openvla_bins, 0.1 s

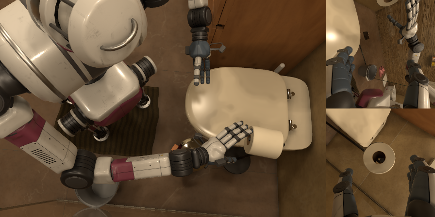R 262 126 885, 89 -18 43, 10 -83 -55, 126, tips 0 -76 145, 23 74 146, 0 74 147, -23 74 147. L 140 -107 967, 2 99 13, -29 13 -95, 126, tips 0 73 145, 23 -71 147, 0 -71 147, -23 -71 147. Camera 1524, 0 -28 -96

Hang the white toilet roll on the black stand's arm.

119 128 126 128 128 128 255 128 128 128 128 128 128 128 128 128 128 128 127 128 128 128 128 128 128 255 128 128 128 128 128 128 128 128 128 128 128 128
